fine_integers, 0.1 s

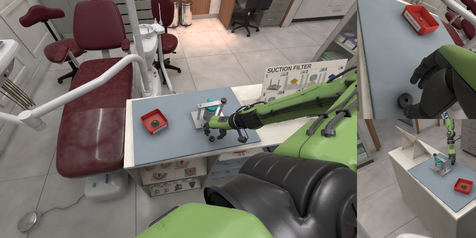R 345 -369 63, 2 0 -100, 87 49 1, 36, tips 15 21 125, 24 72 126, 6 72 125, -10 40 66. Base. Camera 113 -38 699, 50 -30 -81, -52 -86 0
34463,-36866,6310,15723,27010,65,3636,1465,2079,12467,2393,7215,12556,625,7215,12508,-984,4009,6563,0,0,0

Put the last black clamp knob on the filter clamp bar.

34672,-36756,4592,15727,27015,63,3576,1405,2131,12468,2391,7222,12554,623,7222,12504,-987,4040,6504,0,6,-2
